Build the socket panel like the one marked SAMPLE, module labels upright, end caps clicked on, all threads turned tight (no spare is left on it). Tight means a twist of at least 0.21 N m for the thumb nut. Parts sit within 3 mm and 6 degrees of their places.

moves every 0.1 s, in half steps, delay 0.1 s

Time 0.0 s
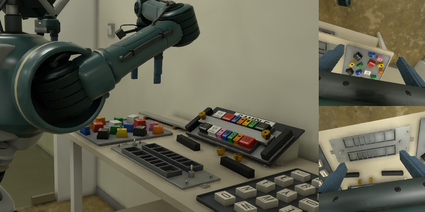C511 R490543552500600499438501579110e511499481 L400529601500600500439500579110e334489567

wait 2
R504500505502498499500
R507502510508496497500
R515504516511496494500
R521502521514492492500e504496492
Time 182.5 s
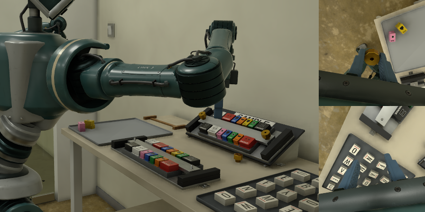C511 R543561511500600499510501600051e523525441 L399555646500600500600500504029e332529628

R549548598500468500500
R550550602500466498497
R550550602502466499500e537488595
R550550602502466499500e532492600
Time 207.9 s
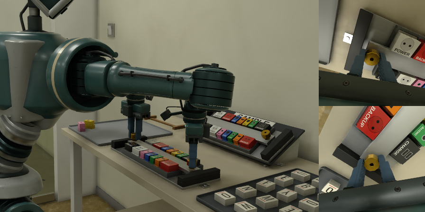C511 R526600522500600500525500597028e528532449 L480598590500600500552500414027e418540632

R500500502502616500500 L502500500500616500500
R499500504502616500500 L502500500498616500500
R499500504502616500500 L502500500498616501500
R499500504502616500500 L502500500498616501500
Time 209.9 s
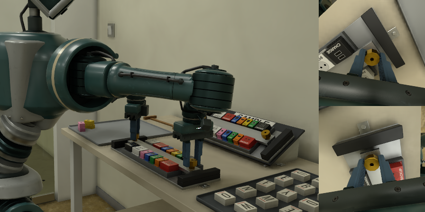C511 R526600523500600500407500462028e528533449 L480599590500600500537500593027e419535632

hold
hold
R500500500500456500510 L500500500500456500510
R500500500500412500509 L500500500500410500500
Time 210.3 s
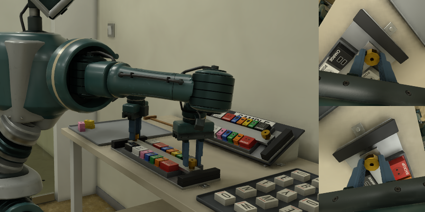C511 R526600523500600500406500465029e528533449 L480599590500600500540500592027e419535632

R500500500500390500500 L500500500500388500500
R500500500500388500500e502494500 L500500500500386500500
R500500498500388498500 L500500500502386500500
R500500500500388498500 L500500500502388500500
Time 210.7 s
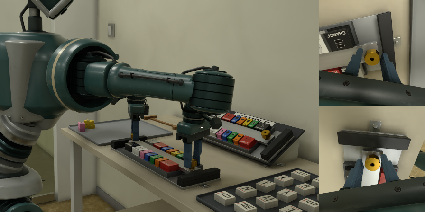C511 R526600523499600500457500410037e528532449 L480598590500600500463500593037e419536632

R498502500498388500500 L500502500502388500500
R500500500498388500500 L500500500500386498500
R500500500500388500500 L500500500500386498500e498500501
R500500498500388500500 L500500500500386498500
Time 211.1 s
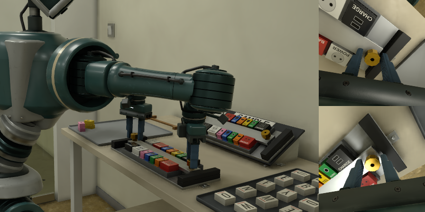C511 R526600523500600500535500406037e528532449 L480599590500600500407500538037e419537632

R500500500500390500500 L502500500502388500500
R500500500500388498500e502494500 L500500500502388500500
R500500500500388498500 L500500500500388500500
R500500500500388500500 L500500500500386498500
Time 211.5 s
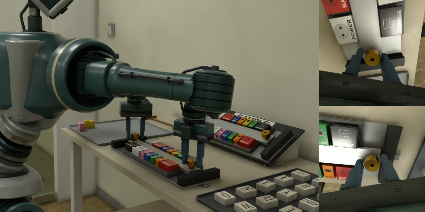C511 R526600523500600500591500459037e528532449 L481599590500600500408500460037e419538632

R500500500500390500500 L500500500502386499500
R500500500500388500500 L500500500502386500500
R500500500500388500500e501494502 L500500500500386500500e500504500
R500500500498388500500 L500500500500386500500
